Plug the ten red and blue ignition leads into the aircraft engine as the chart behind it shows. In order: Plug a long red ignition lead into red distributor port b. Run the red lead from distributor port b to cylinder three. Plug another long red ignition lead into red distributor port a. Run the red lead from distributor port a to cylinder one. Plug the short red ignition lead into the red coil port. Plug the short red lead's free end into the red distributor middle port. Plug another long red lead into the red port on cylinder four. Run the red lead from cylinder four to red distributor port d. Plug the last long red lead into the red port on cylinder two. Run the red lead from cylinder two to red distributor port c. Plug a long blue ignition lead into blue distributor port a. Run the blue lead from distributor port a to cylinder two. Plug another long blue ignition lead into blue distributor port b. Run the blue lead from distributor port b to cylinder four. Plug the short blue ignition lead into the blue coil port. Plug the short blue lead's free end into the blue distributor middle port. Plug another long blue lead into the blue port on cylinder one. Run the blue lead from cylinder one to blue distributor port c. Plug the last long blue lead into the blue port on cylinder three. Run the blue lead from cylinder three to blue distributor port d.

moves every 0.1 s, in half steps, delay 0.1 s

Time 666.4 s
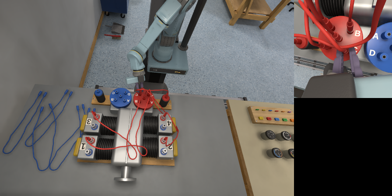C562 R507679356519577439405499469013e542575411

R502520499502500499500
hold
hold
R500506500
R500498500
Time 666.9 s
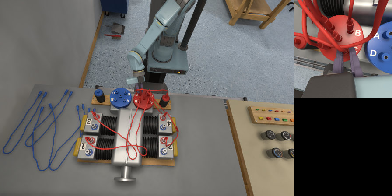C562 R507681356520576438405500469013e541576409

hold
hold
R500496500500500500510
R500496500500500500508
hold
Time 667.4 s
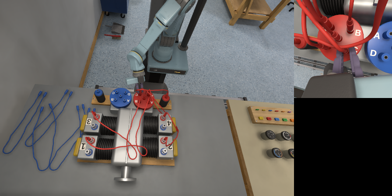C562 R508680356520577439405500469016e541576410

R500500500
hold
R503500501
R503496505
R499468517
R492436532502500499500
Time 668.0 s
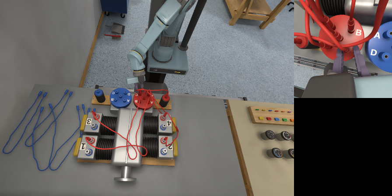C562 R508679357520577439405500469021e542575411

R491424549510502501500
R495432554518506502500
R500446555526508502500
R500460555531510503500
R500470543534512504500
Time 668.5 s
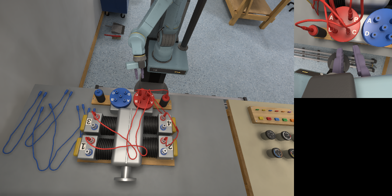C562 R507662371516585450403503474021e544566435

R501474531534512504500
R500478514537510505500e516498502
R501480502537510505500e523504473
R502484489537512505500
R501488483535512506500
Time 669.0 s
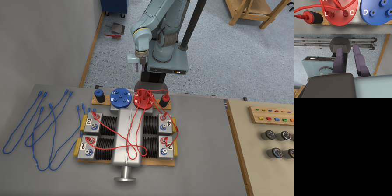C562 R507655376508597478401505486021e548564442

R500490474535510506500
R502490467534510504500
R501490466534512504500
R501490468534510504500
R502486477532510505500
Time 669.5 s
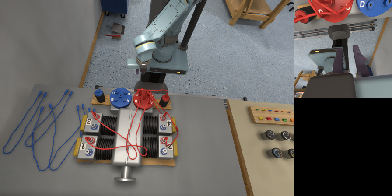C562 R507652368502600509400503498021e556570422

R503484486528510503500
R502490496517506501500
R500498500
hold
hold
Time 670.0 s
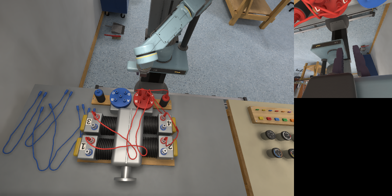C562 R507650366501597526400500504021e559576411

hold
hold
hold
R498500501
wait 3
B500499500
B500492500
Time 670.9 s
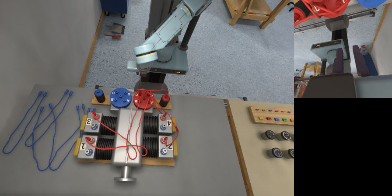C562 R507650366501597526400500504021e558576411

B500482500
B500470500
B500461500
B500454501
B500446501
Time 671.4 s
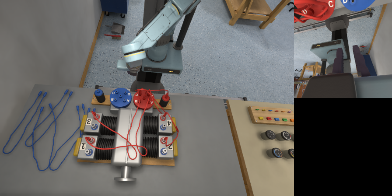C562 R493649367501597526400500504021e547576411

B500441501
B500438500
B501436500
B501435501
B499437501
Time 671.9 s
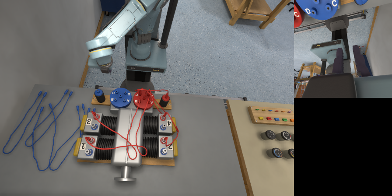C562 R460650367501597526400500503021e515576412

B499439500
B501443500
B501448501
B499457501
B499466500
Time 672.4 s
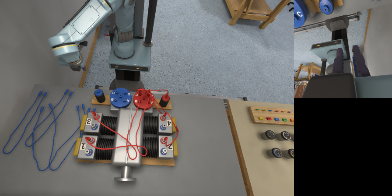C562 R429650369501597526400501503021e483576414

B501476500
B501485500
hold
hold
hold
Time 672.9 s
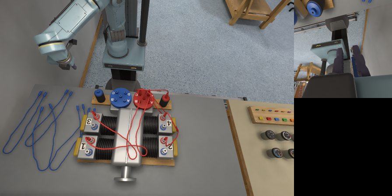C562 R420649369501597526400501503021e471576414

hold
hold
hold
R468530499511506498500
R438560500521512496500
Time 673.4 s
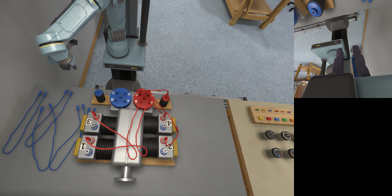C562 R420650369501597526400501503021e471576414

R424578497526514495500
R431578500527514497500
R436582501524514496500
R438590497522512497500e445588419
R442590499521510499500e447590430
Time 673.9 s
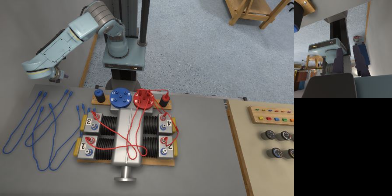C562 R401671369510588547401502517021e459593390

R447592499519510497500e442592437
R448594498518510498500e440592448
R452594500518510498500e441594457
R460590500515510497500e447592466
R466586499512508500500
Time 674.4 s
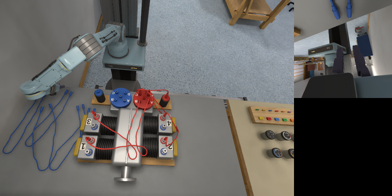C562 R387696368517577561404501526021e443618375

R480578499507504500500
R493562500
R498536501
R500512500
hold
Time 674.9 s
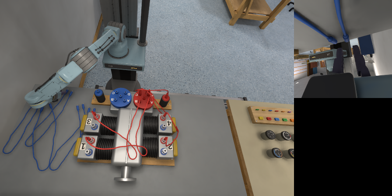C562 R383712368519574564404500529021e436634370

hold
R503510512512500497500
R505522523523500492500
R503528519519500492500
R502524513509500496500
R503522508504500499500
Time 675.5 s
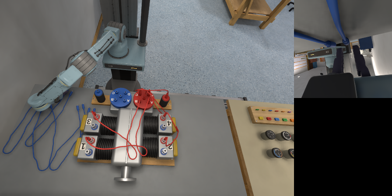C562 R384716371522566572404500529021e434640369

R501522504
R499514503
hold
R500502500
hold
R500502500500500500479
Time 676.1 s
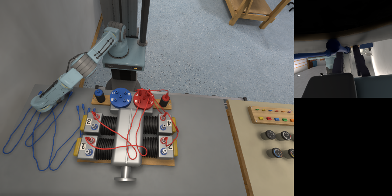C562 R384720373522564573404500529021e433643368

hold
hold
hold
R500496500
R500464500e509476503
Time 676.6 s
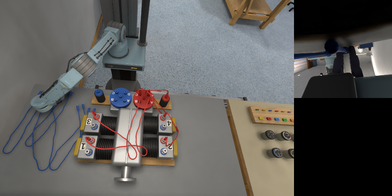C562 R384720373522564573404500529013e433643368

R503426501497498499500e517448508
R515408497489494498500e529420515
R526410493482492495500
R537420488475488495500
R542428487470484494500
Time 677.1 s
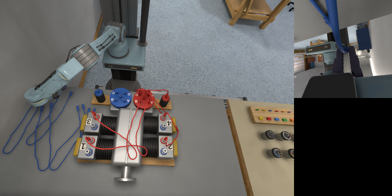C562 R387702372521569569403504525013e439627372

R548430486468482492500
R548434486468484492500
R550442484467484493500e544420550
R554446484467482493500
R560452482467484493500
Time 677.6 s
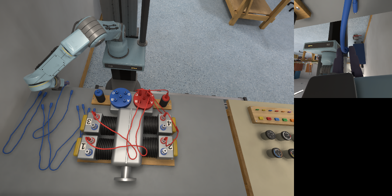C562 R399684368517586549401515507013e451602384

R562458481467484493500
R566464481467484493500
R568470480468484492500
R572476479468482492500e530454557
R577478479467482493500e530456557
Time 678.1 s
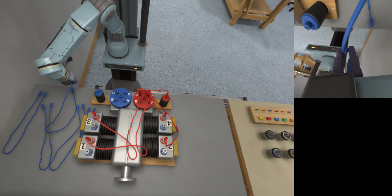C562 R417673363517596523403521486013e460585400

R580480479466484491500e524460558
R578484478466484491500
R578488478467484493500
R583490477467484493500
R586490478467484493500
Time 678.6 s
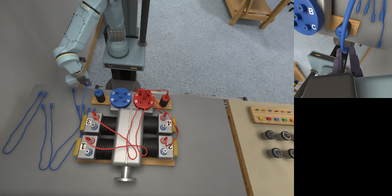C562 R438669357523597496409520464013e466574415

R586490478467484493500
R586492478467482493500
R586492478466482491500
R586492478466484491500
R586492478468484492500e508494516
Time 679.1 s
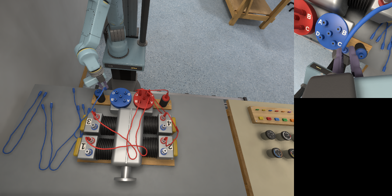C562 R462666351532590471418512445013e467569426

R587498479468484492500e510498505
R581510481470484494500e510504493
R551530486478490495500
R523546492
R505536497496498498500
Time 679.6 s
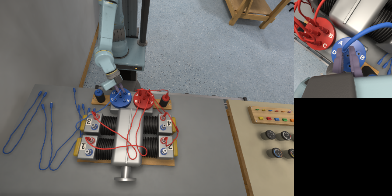C562 R482668347543578454426500432012e470570426

hold
R499502503500500500500
R500500500
hold
hold
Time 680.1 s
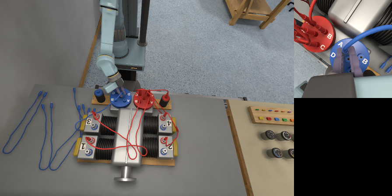C562 R483673347544577453427500432012e470571423

hold
R502502499
R504506495
R509512492
R507520493498500501500
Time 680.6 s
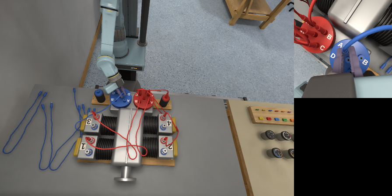C562 R484674346544577453427500432013e471572422

R503524498
R500522500
R500518500
R500518500
R500520500
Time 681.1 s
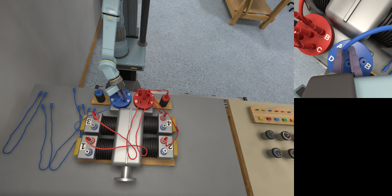C562 R485679345543576452427499432012e472574417

R500520500
R499520498
R499516498
R500512500
R500504500
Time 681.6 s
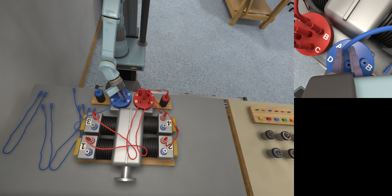C562 R485681345544576452427499432012e472575415

R500498500
R500496500
hold
hold
R499496498500500500510
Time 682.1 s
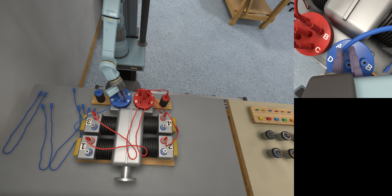C562 R485681345543577453427499432012e472575416

R500496500500500500509
hold
hold
hold
hold
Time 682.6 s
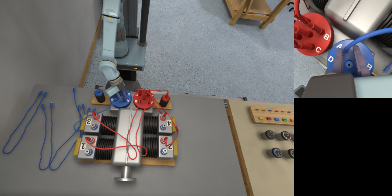C562 R485680345543577453427500432022e472575416

hold
R499502503
R500496507
R491466515
R477438527501500502500
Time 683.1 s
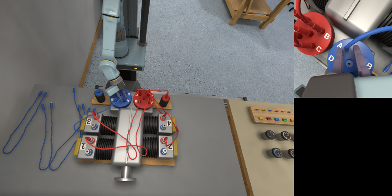C562 R485679346543577453427500432022e472574417

R455436541508504505500
R441454548518506510500
R430478553526508514500
R422494556530510516500
R420504557533510517500
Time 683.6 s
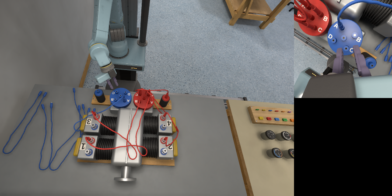C562 R470667358534586462423502436022e466567434

R421508554533510517500
R420510552534512519500
R419516548534512519500
R419522541534510519500e510510465
R419528534532510520500e516516447
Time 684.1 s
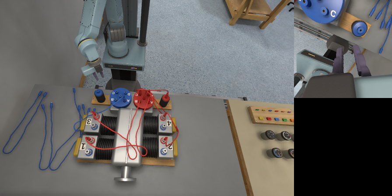C562 R448669372517598486416507446022e464566437

R421536525532510520500e515524431
R418544517533510517500e511536414
R417552511533510517500
R420556505532510520500
R418562499532512520500
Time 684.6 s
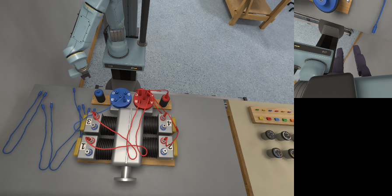C562 R426680377500599514410507456022e467573418

R418568491531512518500
R418570491531510518500
R422568491531510518500
R431568490527510516500e483604408
R444570491520508513500e484598424
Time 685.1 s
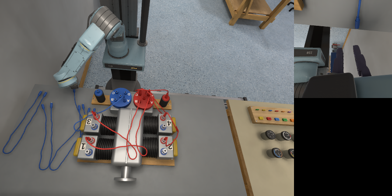C562 R404698375487589543405502468022e464596388

R466566496513504508500
R486558500
R497534499
R500512500
hold
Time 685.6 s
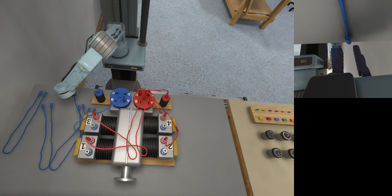C562 R398712374484585551404500470022e460614375

hold
R493510507512498504500
R488520515524498508500
R489526512520498506500
R492524510511498502500
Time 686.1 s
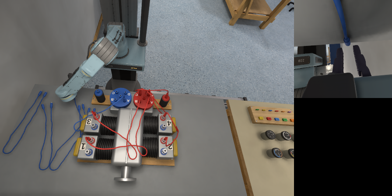C562 R397715376481578559405500469022e461620372

R494524506504498502500
R498522504
R499512503
hold
R500502500
